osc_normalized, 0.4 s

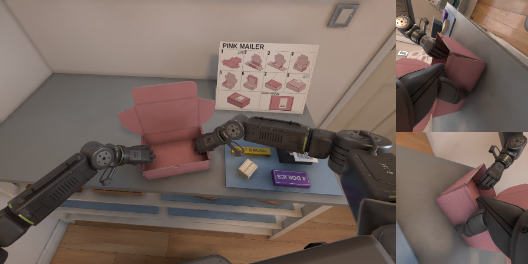R 513 -118 17, 32 0 -95, -5 100 -2, 5, tips 12 28 105, 18 46 105, 3 46 104, -11 44 102, -23 46 91. L 516 112 22, 46 0 -89, 6 100 3, 6, tips 13 -33 103, 17 -51 105, 4 -52 103, -10 -50 102, -24 -51 91. Base. Head -11 50. Camera 128 -15 623, 62 -13 -77, -20 -98 0

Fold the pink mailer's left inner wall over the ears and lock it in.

[0.003, 0.003, 0.007, 0.000, 0.000, 0.000, 1.00, -0.012, -0.093, 0.029, 0.004, 0.033, 0.012, -0.001, 0.012, 0.003, -0.004, 0.031, 0.012, 0.000, 0.000, 0.000, -0.001, -0.002, -0.036, -0.008, -0.214, -0.008, 1.00, 0.000, 0.000, 0.000, 0.000, 0.000, 0.000, -0.001, -0.007, 0.004, -0.002, 0.008, -0.003, 0.000, 0.000, 0.000, 0.000, 0.000, 0.000, 0.000, 0.000]
